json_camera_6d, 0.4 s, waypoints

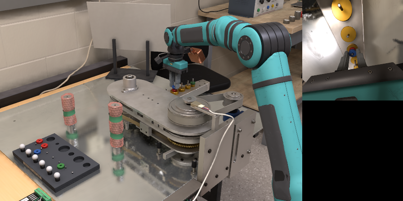R 105 -69 1570, 0 90 44, -64 -34 69, 23. Base. Camera 730, 0 -90 -45
{"arm": {"position": [0.105, -0.069, 1.570], "rotation": [-0.766, 0.289, -0.575, -0.643, -0.338, 0.687], "gripper": 0.023}, "base": [0.000, 0.000, 0.000]}

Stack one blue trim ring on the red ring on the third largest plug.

{"arm": {"position": [0.105, -0.062, 1.573], "rotation": [-0.766, 0.288, -0.575, -0.643, -0.339, 0.687], "gripper": 0.000}, "base": [0.000, 0.000, 0.000]}
